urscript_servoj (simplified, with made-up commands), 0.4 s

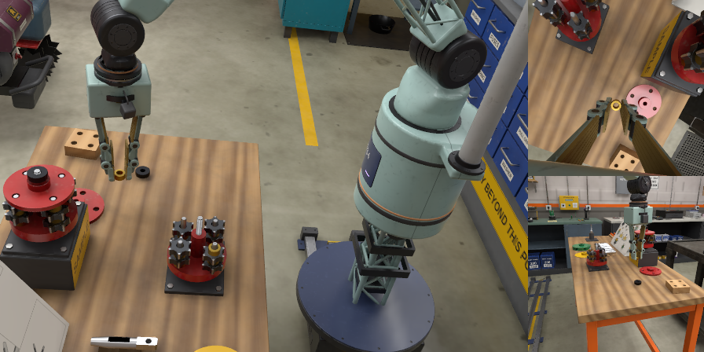R joints -20 43 98 -1 38 -84, 793 276 114, 2 -1 -100, 97 26 2, 23. Torso joints 164. Camera 615 1255 924, -11 -77 -63, -99 4 13
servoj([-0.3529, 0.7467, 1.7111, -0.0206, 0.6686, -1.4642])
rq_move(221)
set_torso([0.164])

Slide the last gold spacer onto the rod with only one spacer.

servoj([-0.4577, 0.6766, 1.7833, -0.0032, 0.6826, -1.3746])
rq_move(254)
